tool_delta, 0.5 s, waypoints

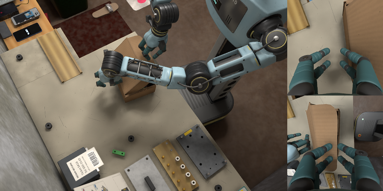R 75 936 578, -16 98 -8, 90 18 39, 11, tips 19 -14 131, 19 13 131, -19 14 131, -19 -14 131. L -94 1042 505, -14 97 17, 97 10 23, 24, tips 19 20 131, 19 -20 131, -19 -20 131, -19 20 131. Base. Camera 1114, 5 92 39, 100 -5 0

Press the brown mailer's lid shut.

R500500501500500500501t500500500i500500500m500500500r500499501 L503507501500501499501t500501500i500500500m500500500r500500500
